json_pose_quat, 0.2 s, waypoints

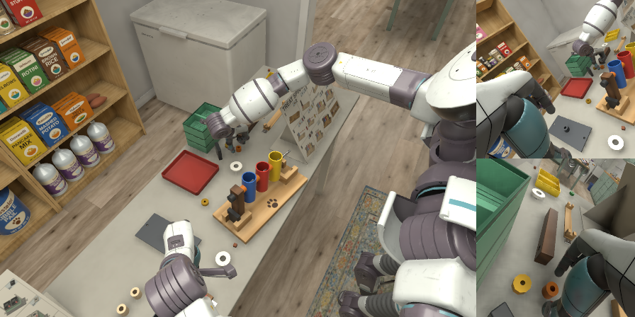R 789 -180 836, -1 0 -100, -21 -98 1, 30, tips 21 23 153, 22 92 155, 9 54 93. L 532 429 1152, 14 -14 -98, -77 61 -20, 46, tips 21 -12 153, 21 -103 155, 9 -54 92. Base. Camera 208 632 1907, 38 -53 -76, -85 -53 -6
{"right": {"position": [0.789, -0.180, 0.836], "rotation": [0.003, 0.995, -0.104, -0.003], "gripper": 0.030, "thumb": [0.021, 0.023, 0.153], "index": [0.022, 0.092, 0.155], "middle": [0.009, 0.054, 0.093]}, "left": {"position": [0.532, 0.429, 1.152], "rotation": [0.033, -0.433, 0.896, -0.095], "gripper": 0.046, "thumb": [0.021, -0.012, 0.153], "index": [0.021, -0.103, 0.155], "middle": [0.009, -0.054, 0.092]}, "base": [0.000, 0.000, 0.000]}

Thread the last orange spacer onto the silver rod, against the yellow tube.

{"right": {"position": [0.790, -0.180, 0.823], "rotation": [0.002, 0.995, -0.104, 0.000], "gripper": 0.025, "thumb": [0.021, 0.027, 0.153], "index": [0.022, 0.087, 0.155], "middle": [0.009, 0.055, 0.093]}, "left": {"position": [0.532, 0.429, 1.153], "thumb": [0.021, -0.013, 0.153], "index": [0.021, -0.104, 0.155]}}
